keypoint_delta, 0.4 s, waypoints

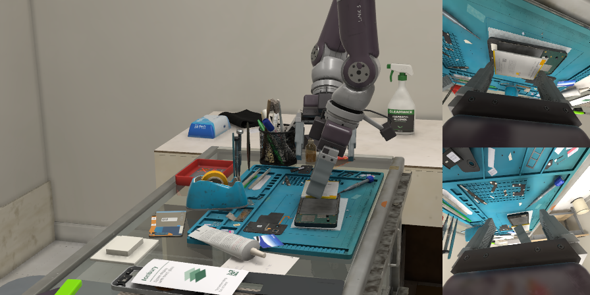R 198 415 1452, -12 80 -59, 98 0 -19, 94. L 165 428 1308, -33 94 7, -20 0 -98, 90. Base. Camera 486, -1 26 96, 100 3 0

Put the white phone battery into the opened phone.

R499501499 L499501499502500505499500494 B500500500
